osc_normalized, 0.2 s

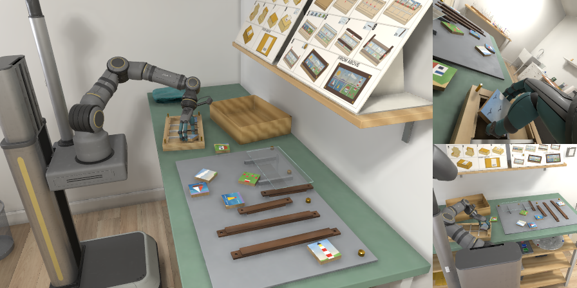R 436 -22 42, 3 -19 -98, -60 -79 14, 57, tips 13 3 105, 18 72 106, 3 72 105. Base. Camera 276 -1254 631, 19 87 -45, 97 -23 -3

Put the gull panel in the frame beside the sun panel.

[0.000, 0.000, 0.000, 0.000, 0.000, 0.000, -0.33, 0.000, 0.023, 0.000, 0.000, 0.012, -0.006, 0.000, 0.000, 0.000, 0.000, 0.000, 0.000]
